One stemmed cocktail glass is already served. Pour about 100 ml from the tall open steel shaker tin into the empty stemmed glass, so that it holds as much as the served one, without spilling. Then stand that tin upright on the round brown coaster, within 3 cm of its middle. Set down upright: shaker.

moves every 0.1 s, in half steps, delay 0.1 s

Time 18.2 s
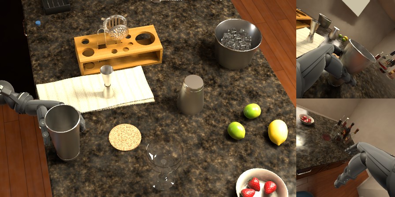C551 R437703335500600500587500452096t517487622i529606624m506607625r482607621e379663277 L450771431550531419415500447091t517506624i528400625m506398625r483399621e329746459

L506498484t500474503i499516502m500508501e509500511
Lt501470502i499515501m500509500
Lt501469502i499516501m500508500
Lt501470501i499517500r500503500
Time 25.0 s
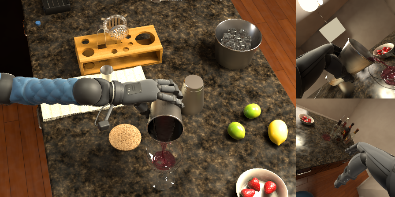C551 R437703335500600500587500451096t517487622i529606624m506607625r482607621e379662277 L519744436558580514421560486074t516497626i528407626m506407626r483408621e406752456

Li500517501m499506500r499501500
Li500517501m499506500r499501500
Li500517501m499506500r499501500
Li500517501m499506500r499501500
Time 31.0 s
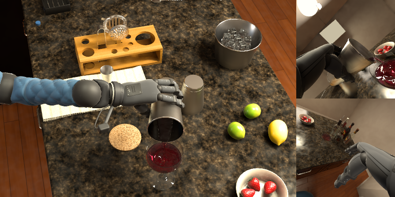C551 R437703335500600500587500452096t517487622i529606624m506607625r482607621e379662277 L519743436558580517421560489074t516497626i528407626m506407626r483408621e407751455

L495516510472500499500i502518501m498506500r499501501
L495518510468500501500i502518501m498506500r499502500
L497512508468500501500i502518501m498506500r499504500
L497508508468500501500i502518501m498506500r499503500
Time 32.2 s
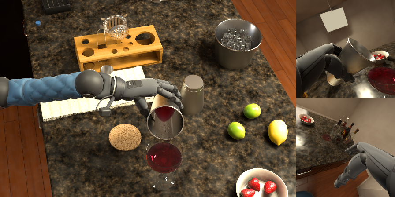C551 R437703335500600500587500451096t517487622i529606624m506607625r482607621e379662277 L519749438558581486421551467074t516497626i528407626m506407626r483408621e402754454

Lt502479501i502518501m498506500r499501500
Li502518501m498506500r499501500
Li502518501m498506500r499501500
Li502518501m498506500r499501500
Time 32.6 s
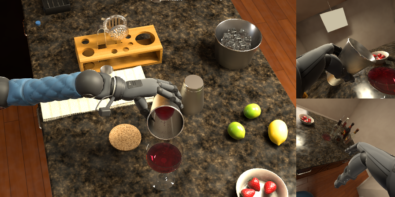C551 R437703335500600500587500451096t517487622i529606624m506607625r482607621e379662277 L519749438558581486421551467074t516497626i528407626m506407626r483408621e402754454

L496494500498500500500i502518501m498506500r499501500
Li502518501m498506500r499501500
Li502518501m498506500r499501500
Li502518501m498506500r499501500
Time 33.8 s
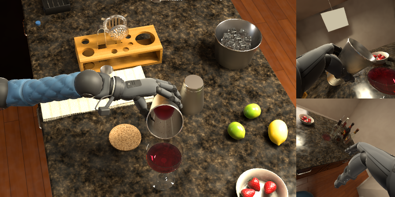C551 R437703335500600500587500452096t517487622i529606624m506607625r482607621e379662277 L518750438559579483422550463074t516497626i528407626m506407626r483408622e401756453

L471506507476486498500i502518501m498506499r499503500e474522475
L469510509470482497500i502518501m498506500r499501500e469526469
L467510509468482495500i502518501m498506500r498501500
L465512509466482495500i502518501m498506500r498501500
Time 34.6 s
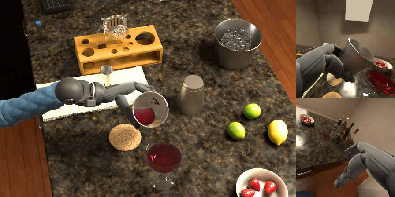C551 R437703335500600500587500452096t517487622i529606624m506607625r482607621e379662277 L505755441570563466439529426074t517497626i528407626m506407626r483409621e385766437

L463512510469480489500i502518501m498506500r498501500e454508496
L463512508469482487500i502518501m498506500r498501500e455506492
L463514506471482487500i502518501m498506500r498501500e455506488
L463514506471480487500i502518501m498506500r498502500e455504484
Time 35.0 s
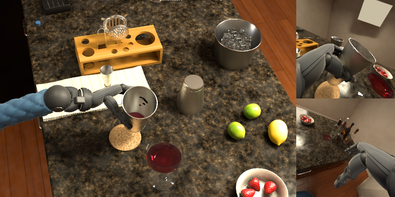C551 R437703335500600500587500452096t517487622i529606624m506607625r482607621e379662277 L498758443580548464453515413074t516497626i528407626m506407626r483408621e374767436

L463514506471482487500i502518501m498506500r498502500e460504480
L467516505473484487500i502518501m498506500r498501501e464504476
L473522505479486490500i502518501m498506500r498501501e470504473
L482526502486490495500i502518501m498506500r498502500e481502470
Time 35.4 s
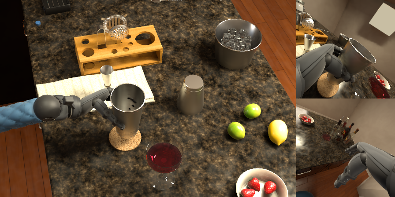C551 R437703335500600500587500451096t517487622i529606624m506607625r482607621e379662277 L492763445588533467465501406074t516497626i528407626m506407626r483408622e366768431

L488528501492494497500i502518501m498506500r498503500
L494524499496498498500t503479501i502518501m497506500r498503500
L496516500i502518501m497506500r498503500
L496508500i502518501m497506500r498503500
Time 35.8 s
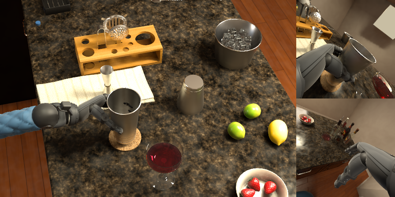C551 R437703335500600500587500451096t517487622i529606624m506607625r482607621e379662277 L491768445590531468467498406074t516497626i528407626m506407626r483408621e364768427

Li502518501m497506500r498502500
L496498500i502518501m497506500r498501500
Li502518501m497506500r498501500
Li502518501m497506500r498502500
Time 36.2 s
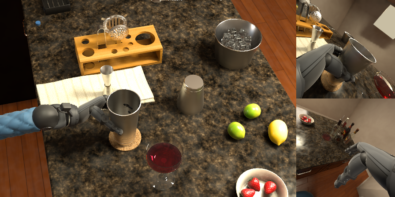C551 R437703335500600500587500452096t517487622i529606624m506607625r482607621e379662277 L491769445590531468467498406074t517497626i528407626m506407626r483408621e364768426

Li502518501m497506500r498502500
Lt501487501i501511501m498504500r499501500
Lt500498500i500502500m500501500
Lt500501500i500499500m500499500r500499500
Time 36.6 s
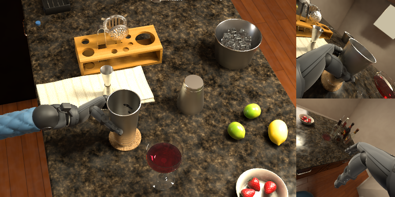C551 R437703335500600500587500452096t517487622i529606624m506607625r482607621e379662277 L491769445590531468467498406076t516498625i528406625m506406626r483408621e364768426

Li500498500m500498500r500498500
hold
Lt501499500
L496496500t501502500i500498501m500497500r500496500
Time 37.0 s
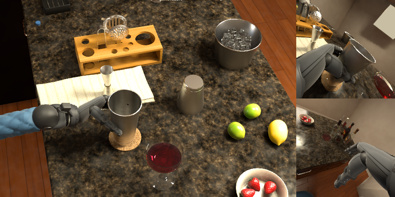C551 R437703335500600500587500451096t517487622i529606624m506607625r482607621e379662277 L491769445590531468467498406080t516500625i528403625m506404626r483406621e364768426

L490494503t501509498i501493499m500489500r499489500e493498511
L477492506t501512497i501492498m500489499r499490500e482496524
L463488510t501512496i501492497r499493500e467494529
L452484515t500506498i500496499r500496500e457490526
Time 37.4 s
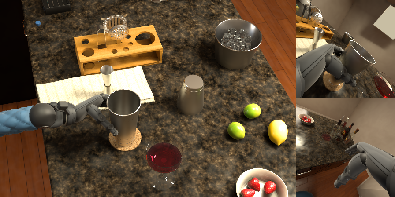C551 R437703335500600500587500451096t517487622i529606624m506607625r482607621e379662277 L485768447590531468467498406096t517512622i529394623m506393625r482395621e359767431

L442476520i500499500e447486525
L434468522e441482528
L432456521
L434448522
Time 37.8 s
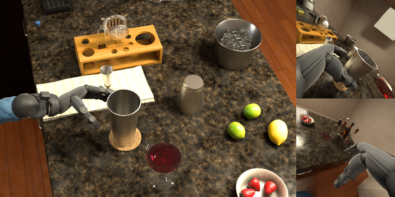C551 R437703335500600500587500451096t517487622i529606624m506607625r482607621e379662277 L474761451590531468467498405096t517513622i529394623m506393625r482393621e347763437

L442448518
L452456513
L467468511
L479480506
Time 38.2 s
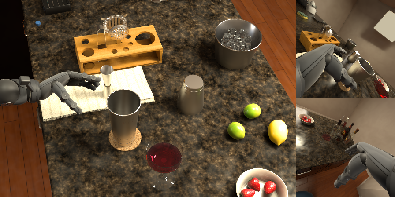C551 R437703335500600500587500451096t517487622i529606624m506607625r482607621e379662277 L463753455590531468467498405096t517513622i529394623m506393625r482393621e337759441

hold
L496496500
hold
hold
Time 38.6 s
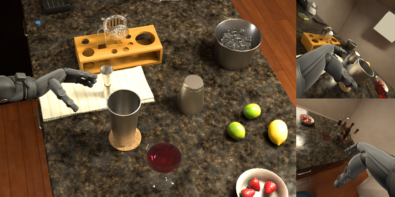C551 R437703335500600500587500452096t517487622i529606624m506607625r482607621e379663277 L463752455590531468467498406096t517513622i529394623m506393625r482393621e337758442

hold
hold
hold
hold
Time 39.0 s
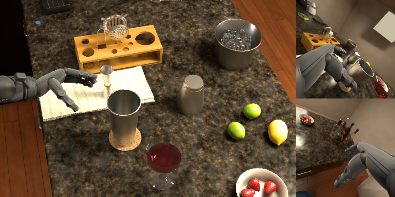C551 R437703335500600500587500452096t517487622i529606624m506607625r482607621e379662277 L463752455590531468467498406096t517513622i529394623m506393625r482393621e337758442

hold
hold
hold
hold
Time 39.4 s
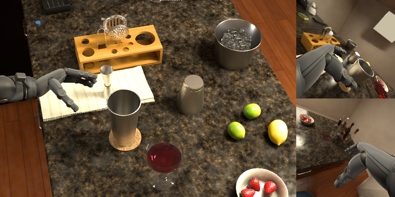C551 R437703335500600500587500452096t517487622i529606624m506607625r482607621e379662277 L463752455590531468467498406096t517513622i529394623m506393625r482393621e337758442

hold
hold
hold
hold
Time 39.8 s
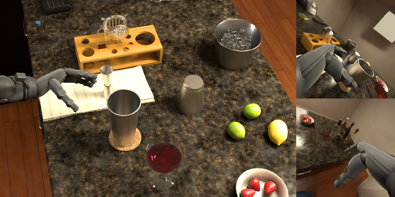C551 R437703335500600500587500452096t517487622i529606624m506607625r482607621e379662277 L463752455590531468467498406096t517513622i529394623m506393625r482393621e337758442

hold
hold
hold
hold
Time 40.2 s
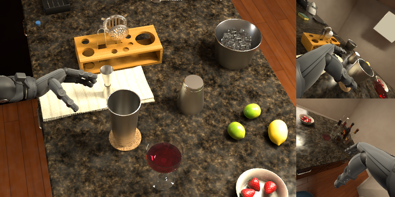C551 R437703335500600500587500452096t517487622i529606624m506607625r482607621e379662277 L463752455590531468467498406096t517513622i529394623m506393625r482393621e337758442

done
